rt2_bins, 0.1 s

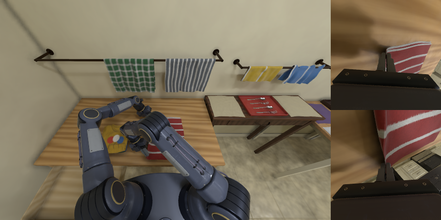R 311 126 852, -37 -44 -82, 0 -88 47, 2. L 616 124 850, 0 -47 -88, 0 -88 47, 2. Base. Head 0 49. Camera 52 3 1596, 66 0 -75, 0 -100 0

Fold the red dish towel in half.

0 128 129 128 128 128 128 255 128 128 128 128 128 128 251 128 128 128 128 128
